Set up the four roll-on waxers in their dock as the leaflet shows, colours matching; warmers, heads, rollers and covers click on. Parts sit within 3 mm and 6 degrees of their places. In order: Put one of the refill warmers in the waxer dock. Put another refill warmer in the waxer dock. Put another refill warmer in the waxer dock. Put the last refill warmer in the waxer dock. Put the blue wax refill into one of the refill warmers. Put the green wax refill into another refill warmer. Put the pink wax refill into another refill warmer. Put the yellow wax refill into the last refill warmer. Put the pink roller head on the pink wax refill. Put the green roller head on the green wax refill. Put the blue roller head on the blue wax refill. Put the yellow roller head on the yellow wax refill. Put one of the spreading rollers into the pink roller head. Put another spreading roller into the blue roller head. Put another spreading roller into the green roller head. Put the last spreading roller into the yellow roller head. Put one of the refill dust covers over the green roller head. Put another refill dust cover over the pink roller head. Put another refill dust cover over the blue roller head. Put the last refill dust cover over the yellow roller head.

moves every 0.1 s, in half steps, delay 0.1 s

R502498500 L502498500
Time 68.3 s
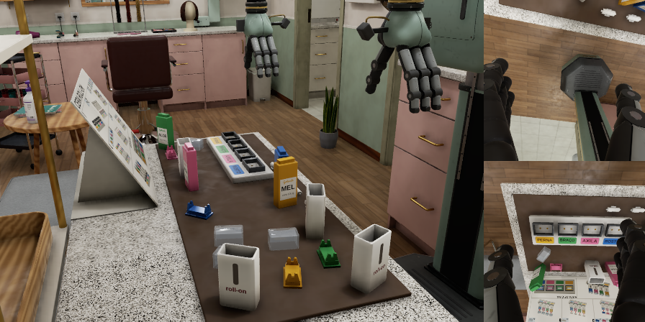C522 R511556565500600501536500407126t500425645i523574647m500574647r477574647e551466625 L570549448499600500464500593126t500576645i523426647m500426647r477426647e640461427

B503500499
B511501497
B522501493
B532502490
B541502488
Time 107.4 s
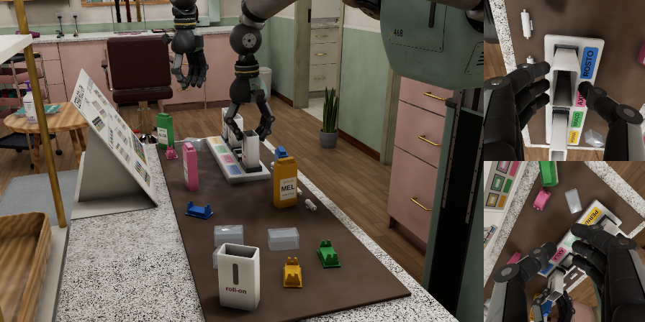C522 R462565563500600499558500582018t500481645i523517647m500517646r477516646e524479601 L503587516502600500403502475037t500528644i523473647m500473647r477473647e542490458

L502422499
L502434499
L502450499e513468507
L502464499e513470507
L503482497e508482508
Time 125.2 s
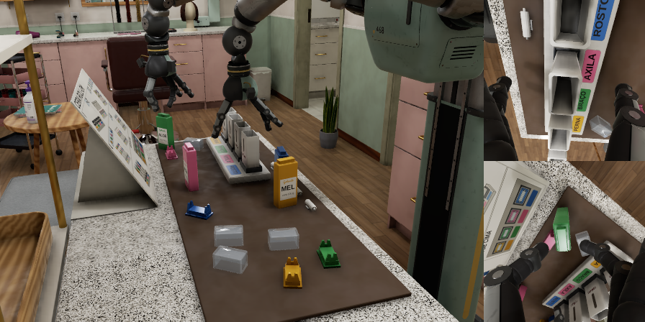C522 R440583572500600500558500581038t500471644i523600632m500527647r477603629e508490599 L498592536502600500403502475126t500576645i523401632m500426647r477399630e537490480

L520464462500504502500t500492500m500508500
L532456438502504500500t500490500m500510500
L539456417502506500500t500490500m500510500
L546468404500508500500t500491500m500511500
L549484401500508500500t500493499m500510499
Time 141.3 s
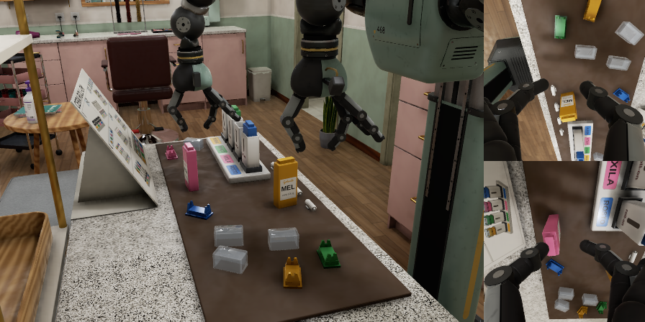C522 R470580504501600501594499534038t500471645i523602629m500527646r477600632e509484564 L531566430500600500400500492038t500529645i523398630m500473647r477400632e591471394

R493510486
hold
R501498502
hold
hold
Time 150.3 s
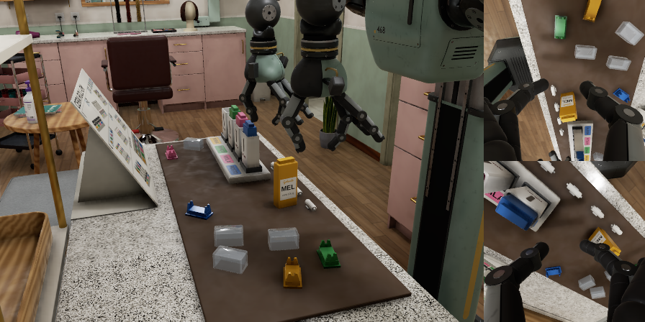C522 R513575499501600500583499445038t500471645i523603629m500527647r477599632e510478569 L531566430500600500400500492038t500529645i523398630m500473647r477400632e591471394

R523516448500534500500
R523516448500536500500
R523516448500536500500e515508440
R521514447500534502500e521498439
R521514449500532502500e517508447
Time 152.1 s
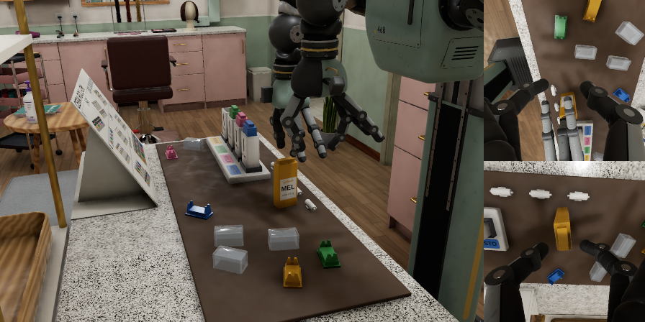C522 R523583472500600500539500408038t500471645i523603629m500527647r477603629e516485542 L531566430500600500400500492038t500529645i523398630m500473647r477400632e591471394

hold
R501506502500498502500
R500514502
R500522502
R500528502498498500500
R499530504
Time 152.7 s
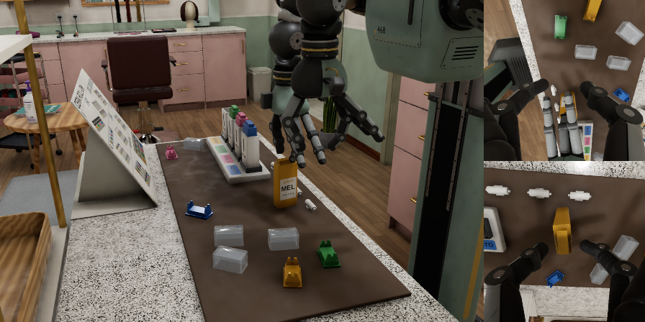C522 R523587472500600500540500408038t500471645i523603629m500527647r477603629e516487541 L531566430500600500400500492038t500529645i523398630m500473647r477400632e591471394

R501526504t500502500m500497500
R501518502t500505500m500494500
R501510502t500508500m500491500
R501504502t500510500m500489499
Rt500511500m500494499
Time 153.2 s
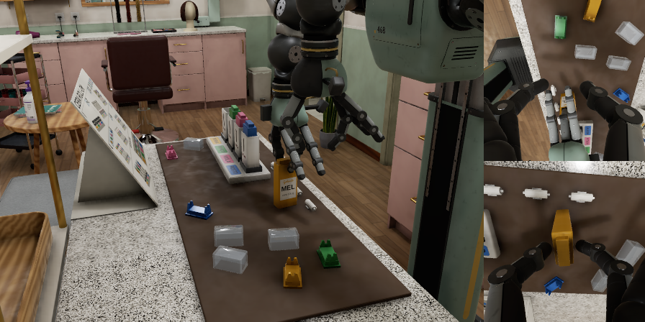C522 R523592472500600500541500409023t500478645i523603629m500519647r477603629e515491541 L531566430500600500400500492038t500529645i523398630m500473647r477400632e591471394

Rt500505500m500494500
Rt500509496i500498502m500483493r500498502
Rt500518491i500494505m500466482r500494505
Rt500527485m500457472
R501494504i500494505r500494505
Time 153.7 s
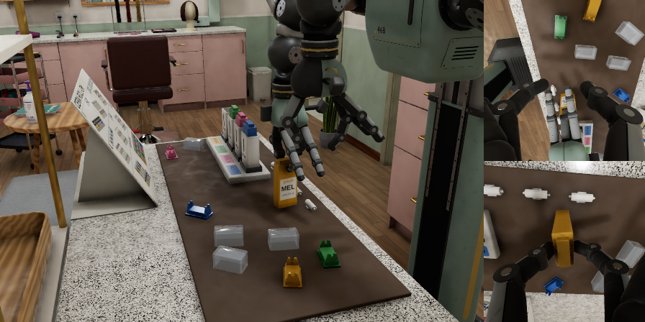C522 R523593472500600500541500409017t500481644i523598633m500516646r477598633e515491541 L531566430500600500400500492038t500529645i523398630m500473647r477400632e591471394

R499474512500496500500t500528485i500494505m500458473r500494505
R497452522500492500500t500527486i500494505r500494505
R490432541500486502500i500493505r500493505
R484420558500480500500e496440561
R482416566500476500500e498436569
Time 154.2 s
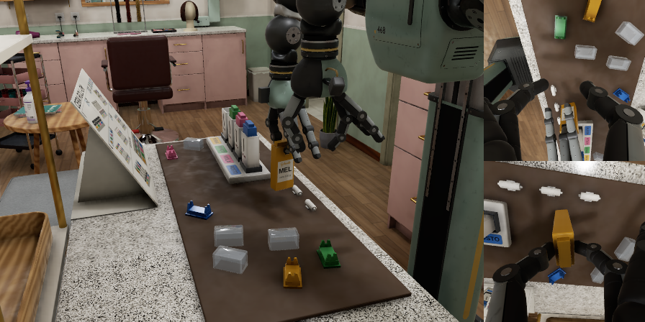C522 R521582479499600499548500412017t500482644i523590639m500516646r477590639e514485546 L531566430500600500400500492038t500529645i523398630m500473647r477400632e591471394

R482420568500474500500i500498501r500498501e501444570
R481420569500474500500e505446573
R482422568500474500500i500497501r500497501e518438570
R481424563500476500500i500496502r500497502e528432564
R483434562502478499500i500496502r500496502e525448560
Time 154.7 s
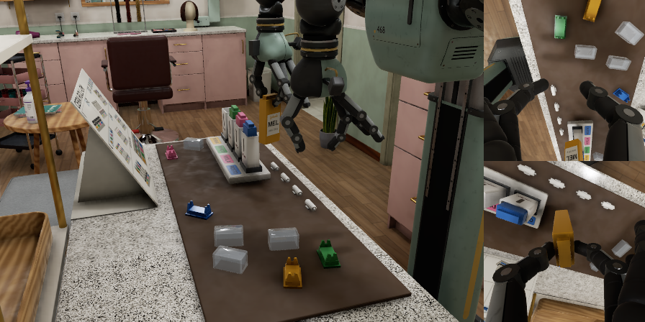C522 R515560496500600499568499426017t500482644i523586641m500516646r477586641e515468567 L531566430500600500400500492038t500529645i523398630m500473647r477400632e591471394

R483454560500476498500i500495503r500495502e515470557
R482478566500476500500r500498501e509486558
R477490579500472500500r500497501e506494567
R474496590500466500500r500496502e508498576
R472498596500464500500e512500577
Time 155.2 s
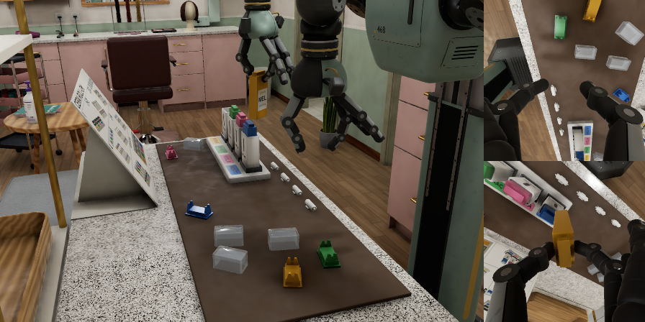C522 R509552515501600499583499445017t500482644i523581644m500516646r477581644e519460585 L531566430500600500400500492038t500529645i523398630m500473647r477400632e591471394

R472498598502464500500e516502576
R472498596502464500500e519504573
R472498598500462500500e523506574
R472498598500462500500
R472498596502464500500
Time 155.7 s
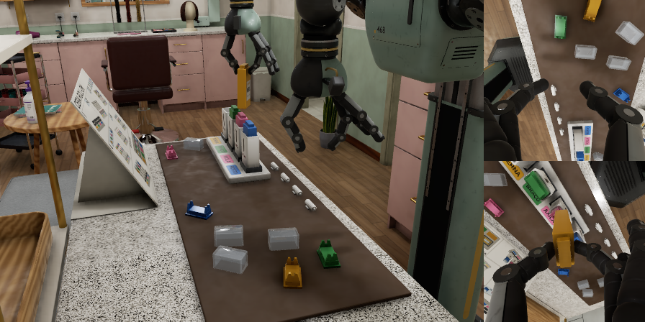C522 R501552541502600498597498477017t500482644i523580645m500516646r477578645e524460608 L531566430500600500400500492038t500529645i523398630m500473647r477400632e591471394

R472498596502464500500
R471498596502464500500e527510552
R474500590502464500500e526508545
R476504583502468500500e520512538
R482520566502474500500e509518529
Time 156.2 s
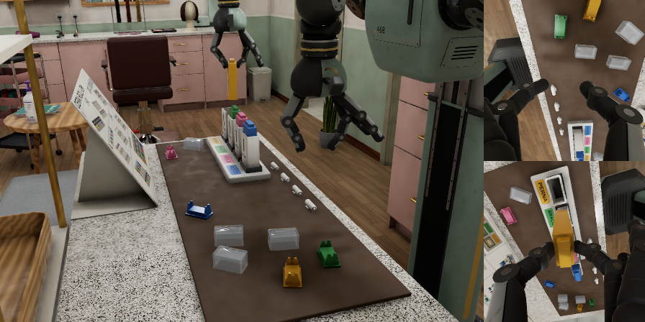C522 R492552566502600499599498511017t500482644i523580645m500516646r477578645e532464625 L531566431500600500400500492038t500529645i523398630m500473647r477400632e591471394

R486536550502480500500
R492538533502486500500
R495530521500492500500
R500516510
hold
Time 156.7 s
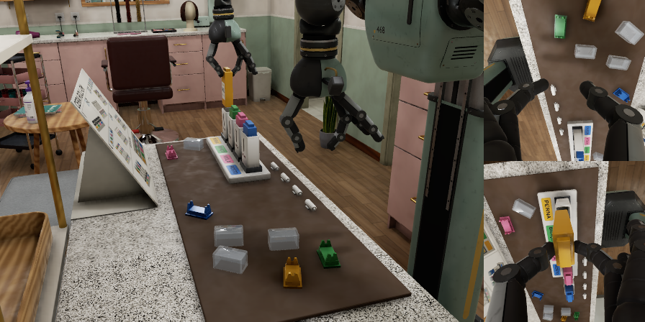C522 R489561577503600500597497525017t500482644i523580645m500516646r477578645e533470632 L531566431500600500400500492038t500529645i523398630m500473647r477400632e591471394

hold
hold
hold
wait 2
R502498499
hold
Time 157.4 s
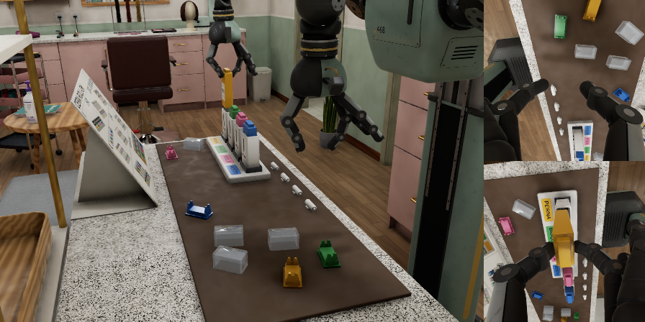C522 R489561576503600500597497525017t500482644i523580645m500516646r477578645e533470632 L531566431500600500400500492038t500529645i523398630m500473647r477400632e591471394

hold
hold
R506502501502500499500
R506508499
R504512499500500498500
R504510501
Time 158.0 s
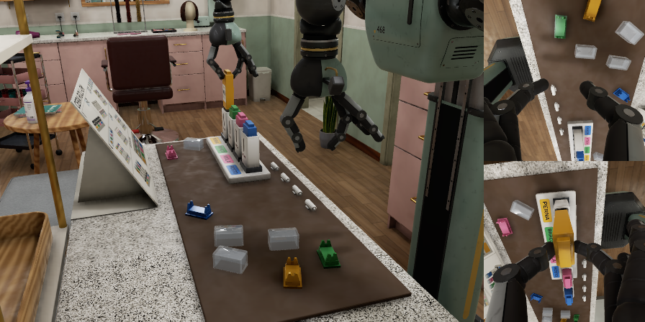C522 R490563576504600501597496525017t500482644i523580645m500516646r477578645e532470631 L531566431500600500400500492038t500529645i523398630m500473647r477400632e591471394

R502510500
R502514500
R502524500
R502536500
R502544500
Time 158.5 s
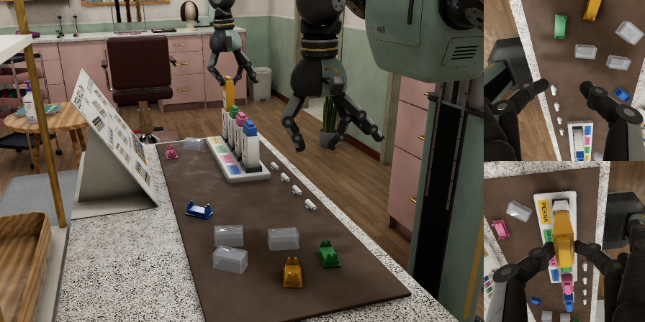C522 R490569576504600501597496525017t500482644i523580645m500516646r477578645e530473631 L531566431500600500400500492038t500529645i523398630m500473647r477400632e591471394

R502550500e480536499
R504548501e481542504
R504542501e484534500
R502532500
R502524500
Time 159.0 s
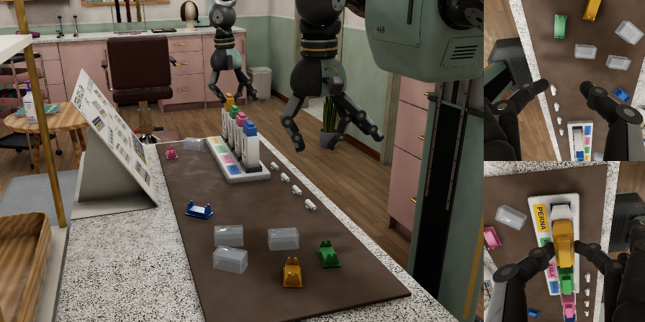C522 R490581576504600501597495525017t500482644i523580645m500516646r477578645e527480632 L531566431500600500400500492038t500529645i523398630m500473647r477400632e591471394

R502518500
R502512500e494512499
Re494512499
hold
hold
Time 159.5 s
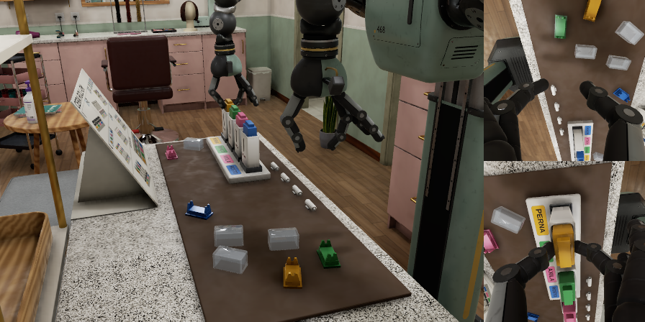C522 R490585576504600501597496525017t500482644i523580645m500516646r477578645e525484632 L531566430500600500400500492038t500529645i523398630m500473647r477400632e591471394

hold
Rt500514494m500476489
Rt500499500m500499500
R502498500m500501500
hold
R502498500t500500499
R502492500t500499500m500500499
R499476498500504500500t500495500i500501499m500504500r500502499
R493460494500510500500t500491501i500511493m500509500r500513493
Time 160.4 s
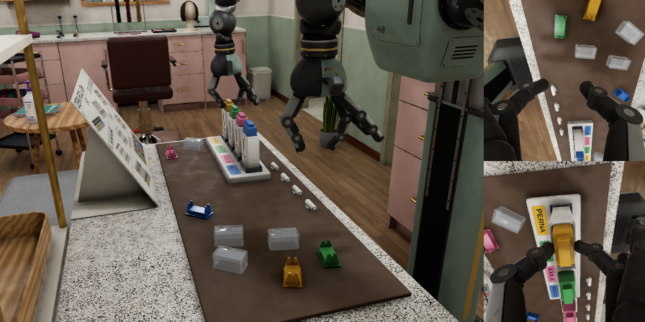C522 R489584576504600501597496525023t500479644i523580645m500519646r477578645e525484632 L531566431500600500400500492038t500529645i523398630m500473647r477400632e591471394

R491454494500512500500i500513492r500514492
R489460493500514500500t500498501i500515491m500502500r500514492
R482476491502520500500t500497500i500512491m500502500r500513491
R474490488501528502500t500495500i500509493m500504500r500510492
R469498484500534502500t500491500i500506495m500508500
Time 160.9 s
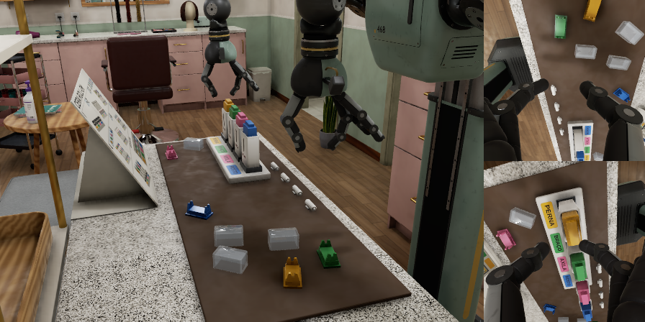C522 R485575574504600501599496509037t500472645i523597633m500526647r477597634e525480630 L531566431500600500400500492038t500529645i523398630m500473647r477400632e591471394

R467498484500536502500t500490500m500510500r500504496
R467500484500536500500r500503498
R465498483500536502500i500501499e481498469
R465498483500536502500r500504496
R467498484500536502500
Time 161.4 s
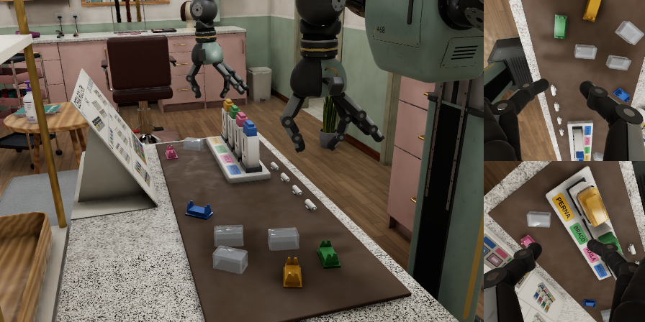C522 R475575569503600500597497476057t500462645i523602630m500537647r477600631e521480623 L531566430500600500400500492038t500529645i523398630m500473647r477400632e591471394

R467502482500536502500r500502498
R467506484500536502500
R467510484500536500500
R467514484500536500500
R467522484501536502500
